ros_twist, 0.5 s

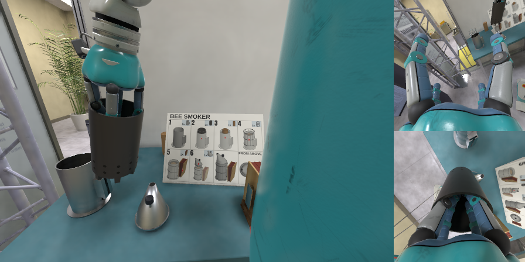R 381 -224 330, 30 4 -95, -62 -75 -23, 19, tips 0 -6 127, 15 0 129, 0 26 131, -17 0 130. L 338 427 422, 56 -82 -14, -78 -57 26, 126, tips 0 73 123, 73 0 123, 0 -73 123, -73 0 123. Base. Head -60 20. Camera 122 -81 408, 47 -81 -34, -87 -50 0

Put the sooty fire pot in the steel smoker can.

right_twist: {linear: {x: 0.000, y: 0.000, z: 0.000}, angular: {x: 0.00, y: 0.00, z: 0.00}}
right_gripper: {position: 0.126}
right_thumb: {thumb_x: 0.000, thumb_y: 0.000, thumb_z: 0.000}
right_index: {index_x: 0.000, index_y: 0.000, index_z: 0.000}
right_middle: {middle_x: 0.000, middle_y: 0.000, middle_z: 0.000}
right_ring: {ring_x: 0.002, ring_y: 0.000, ring_z: 0.002}
left_twist: {linear: {x: 0.000, y: 0.000, z: 0.000}, angular: {x: 0.00, y: 0.00, z: 0.00}}
left_gripper: {position: 0.126}
left_thumb: {thumb_x: 0.000, thumb_y: 0.000, thumb_z: 0.000}
left_index: {index_x: 0.000, index_y: 0.000, index_z: 0.000}
left_middle: {middle_x: 0.000, middle_y: 0.000, middle_z: 0.000}
left_ring: {ring_x: 0.000, ring_y: 0.000, ring_z: 0.000}
cmd_vel: {linear: {x: 0.043, y: 0.000}, angular: {z: -0.002}}
head: {pan: 0.00, tilt: 0.00}
